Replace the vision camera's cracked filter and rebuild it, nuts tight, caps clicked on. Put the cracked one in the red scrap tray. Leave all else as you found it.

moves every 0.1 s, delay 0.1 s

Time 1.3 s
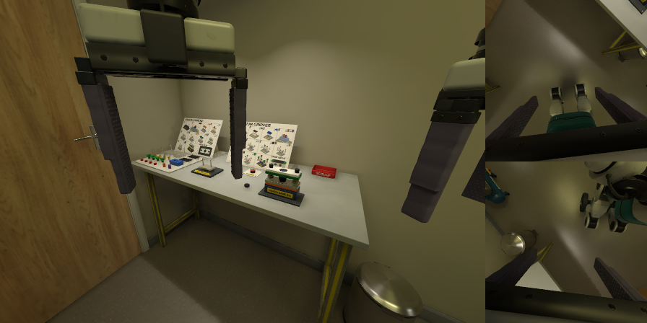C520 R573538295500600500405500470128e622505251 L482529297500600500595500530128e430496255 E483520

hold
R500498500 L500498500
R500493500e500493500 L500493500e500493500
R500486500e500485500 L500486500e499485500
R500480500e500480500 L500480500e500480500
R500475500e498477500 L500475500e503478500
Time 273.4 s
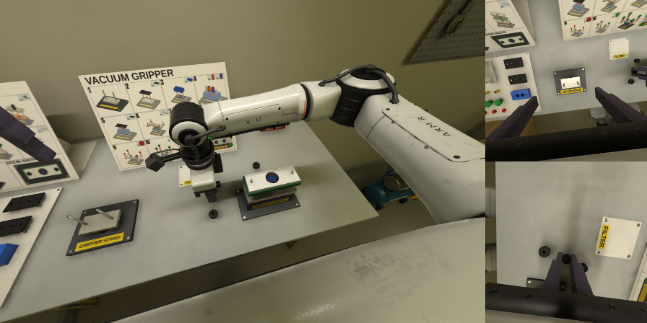C551 R478613302500600500476500597017e552540314 L401555286500600500597500525128e372513222 E486551

R503447500
R508447501
R519452502
R532461502
R544475502
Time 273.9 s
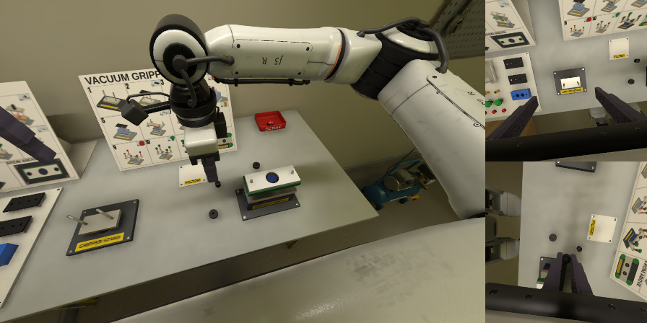C551 R484584303499600500476499597017e557526314 L401555286500600500597500525128e372513222 E486551

R552487503e550494495
R555496504
R555499504
R556501503
R555502503
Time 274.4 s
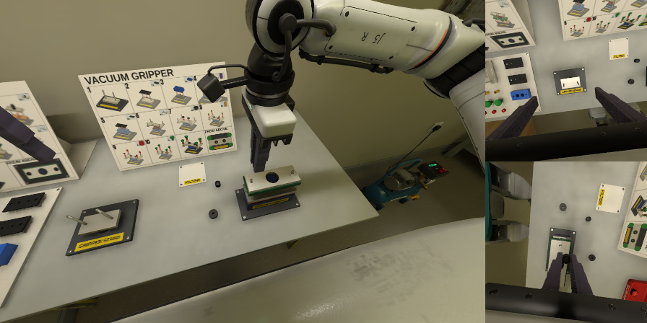C551 R510578304499600500476499597017e584524310 L401555286500600500597500525128e372513222 E486551

R548504503
R538507503
R523511502
R510514500
R503510500
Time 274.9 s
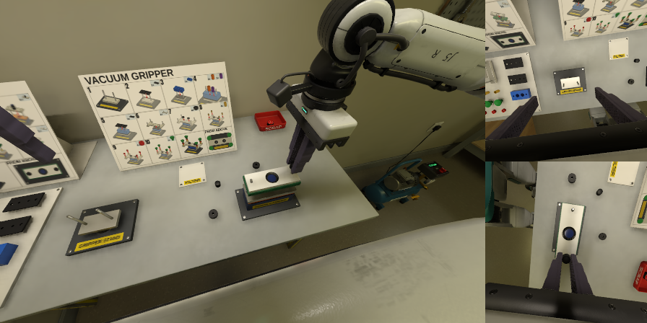C551 R533582306500600500476500597017e606529299 L401555286500600500597500525128e371513222 E486551

hold
hold
R500504500
R500509500
R500513500
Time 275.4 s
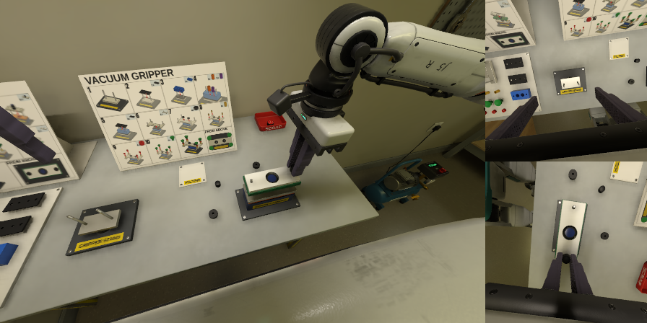C551 R534585306500600500476500597017e607530299 L401555286500600500597500525128e372513222 E486551

R500514500
R500509500
hold
hold
hold
R501504499
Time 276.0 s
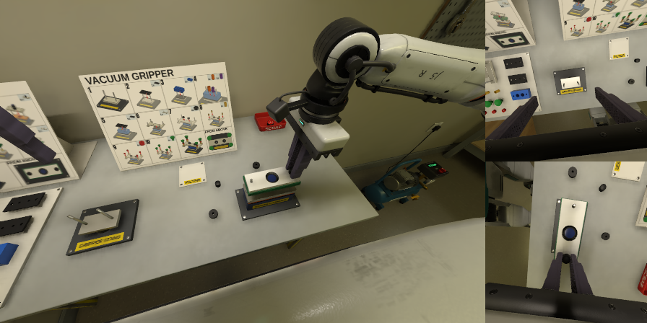C551 R533587306500600501476499597017e607532299 L401555286500600500597500525128e372513222 E486551

R501500499
R500499499
Re500497500
hold
hold
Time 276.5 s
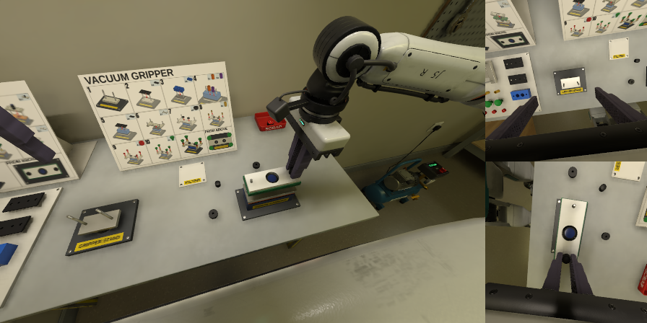C551 R533587306500600500476500597017e607531299 L401555286500600500597500525128e372513222 E486551

R500498499500500500517
hold
hold
hold
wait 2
R500499501
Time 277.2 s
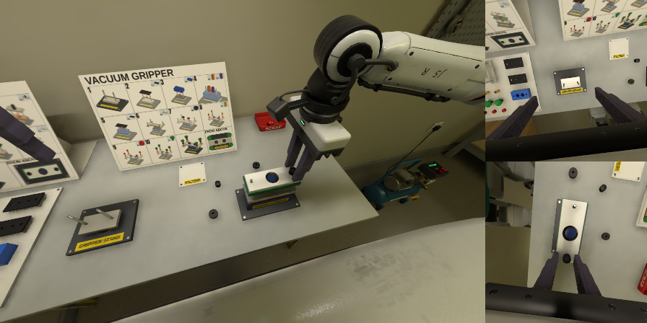C551 R533586306500600500476500597034e607531299 L401555286500600500597500525128e372513222 E486551

R500493501
R499487500
R491483501
R480482504
R463488507
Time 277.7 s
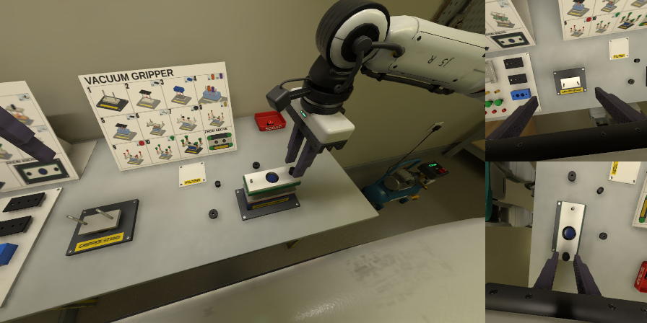C551 R532581306500600500476500597034e605529300 L401555286500600500597500525128e371513222 E486551

R448496509e452489524
R441500510
R440501510
R440505510
R442512510
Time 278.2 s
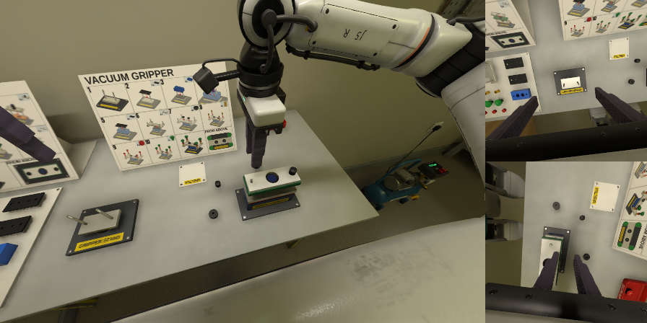C551 R505578311501600500476500597034e578524311 L401555286500600500597500525128e372513222 E486551

R451527509
R463542507
R479553504
R491556502
R498545501
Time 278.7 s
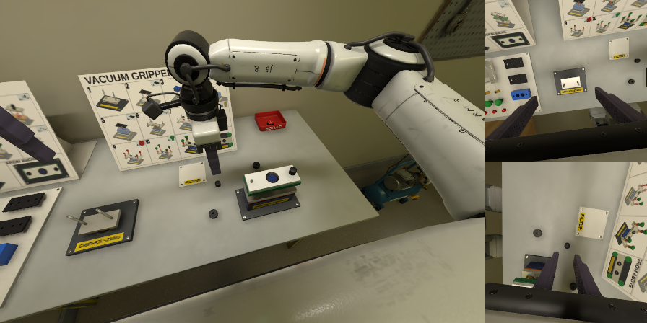C551 R482595315501600500476501597034e556531314 L401555286500600500597500525128e372513222 E486551

R500530500
R501515500
hold
hold
R500500500
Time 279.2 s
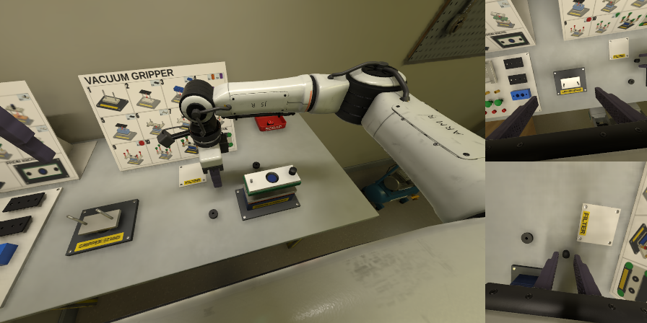C551 R481610315500600500476500597034e556539314 L401555286500600500597500525128e372513222 E486551

R500501500
R500508500
R500514500
R499516500
R500515500
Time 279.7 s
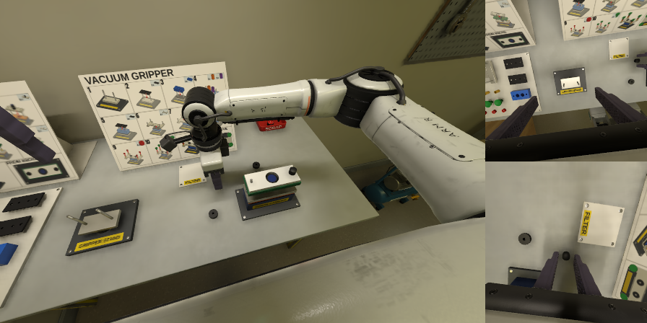C551 R481614315500600500476500597034e556541314 L401555286500600500597500525128e372513222 E486551

R500510500
hold
hold
R500500500500500500466
hold
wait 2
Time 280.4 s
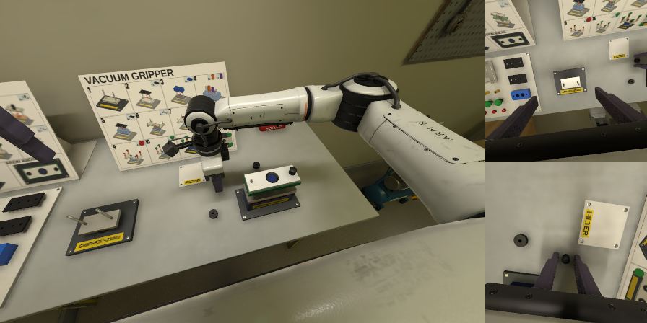C551 R481617315500600500476500597034e556543314 L401555286500600500597500525128e372513222 E486551

hold
hold
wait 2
R500491500
R500480500
R500465500
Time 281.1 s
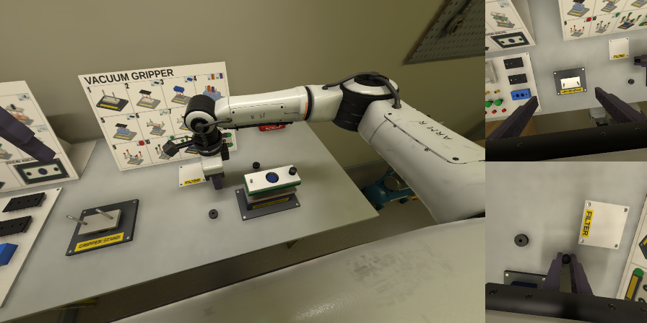C551 R481616315500600500476500597017e556542314 L401555286500600500597500525128e372513222 E486551

R501454499
R503448498
R506447496
R516452491
R527461484
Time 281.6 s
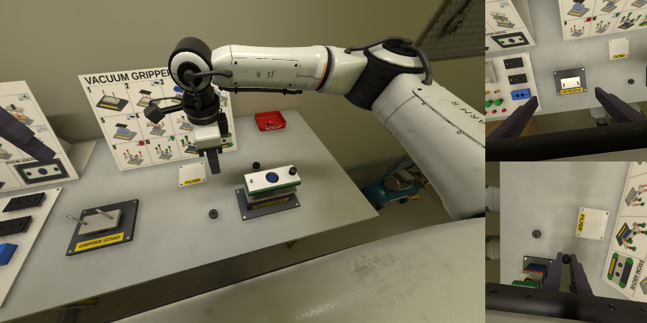C551 R482591314500600501476499597017e557530314 L401555286500600500597500525128e372513222 E486551

R537474478e534486497
R543487475e539490495
R539498476e536499495
R531505480e529503495
R519512488e518506497
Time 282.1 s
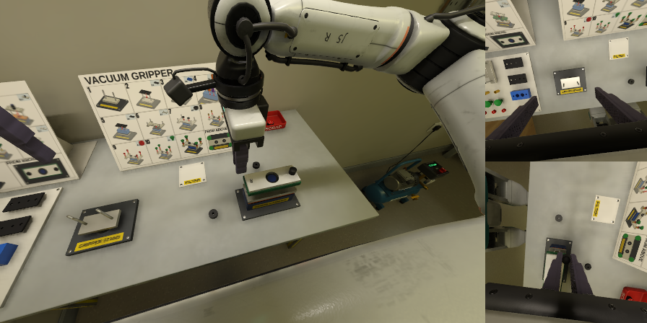C551 R501578303499600501476498597017e575523312 L401555286500600500597500525128e371513222 E486551

R509515495
R503510499
R500504499499500500500
hold
hold
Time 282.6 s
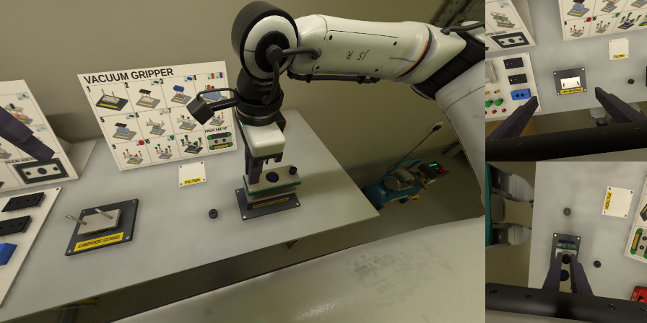C551 R507583299500600500476500597017e580525311 L401554286500600500597500525128e372513222 E486551

R500504500
R500508500
R500512501
R500514501
R500509500
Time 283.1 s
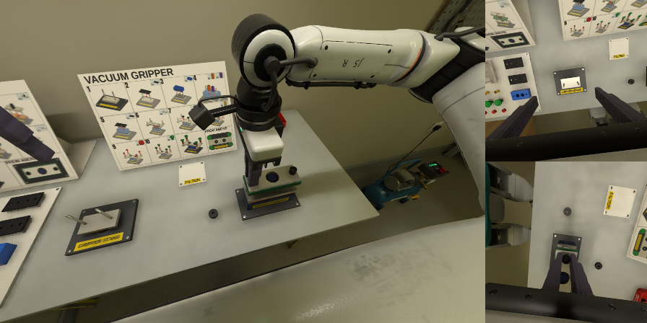C551 R507586300500600500476500597017e580527311 L401554286500600500597500525128e372513222 E486551

R500508500
hold
R500508500500500500500
hold
R500507500
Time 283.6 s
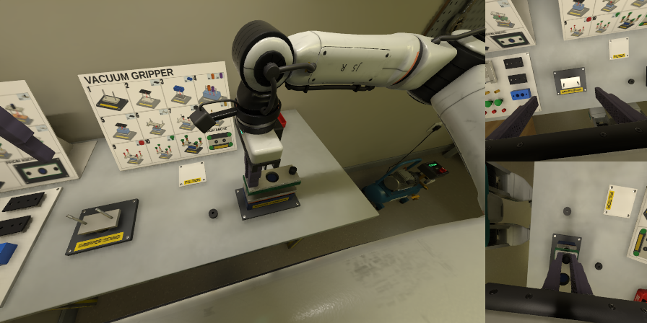C551 R507587300500600500476500597017e580527312 L401555286500600500597500525128e372513222 E486551

R500503500
R500499500
hold
R500498500
hold
hold
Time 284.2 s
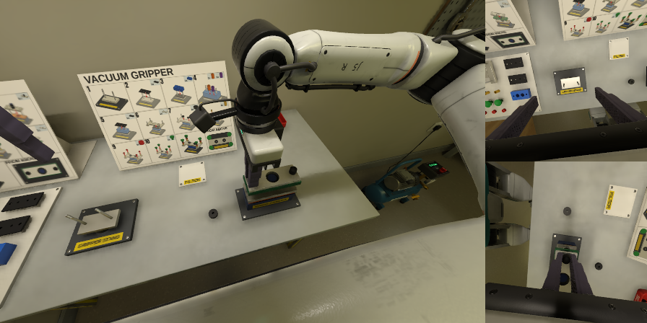C551 R507586299500600500476500597017e580527311 L401554286500600500597500525128e372513222 E486551

R500498500500500500517
hold
hold
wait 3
R500496500
R500487500
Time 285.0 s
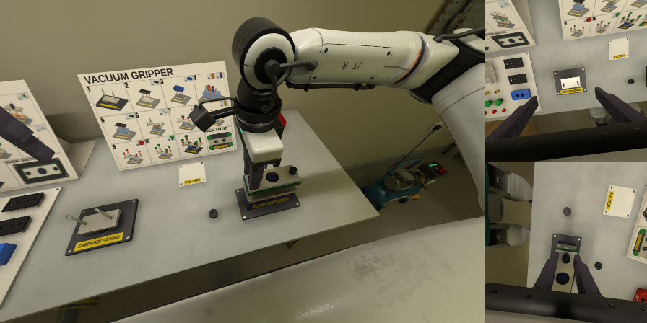C551 R507586299500600500476500597034e580527311 L401555286500600500597500525128e372513222 E486551

R503478500500500500540
R508471501500500500540
R520472502500500500540
R536481504500500500540
R548488505500500500540
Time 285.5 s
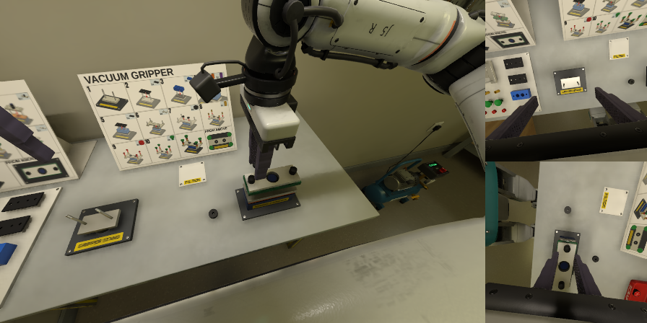C551 R511574300500600500476500597040e585522309 L401555286500600500597500525128e372513222 E486551

R553491505499500499540
R554491506499500499540e548505472
R555492506500500499527e547505467
R554492505e543507465
R553492505e538509464
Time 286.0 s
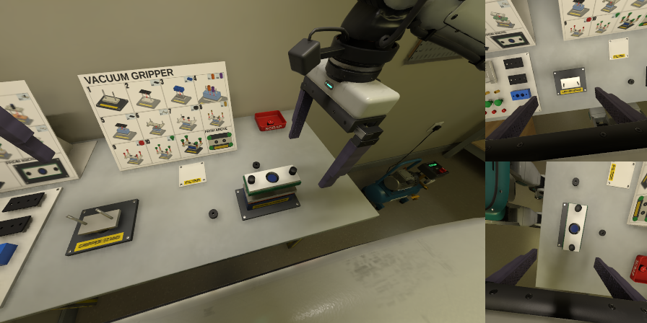C551 R540569303499600500476500597128e611525295 L401555286500600500597500525128e372513222 E486551

R545493505e528507469
R532495504
R518497502
R507499501
hold
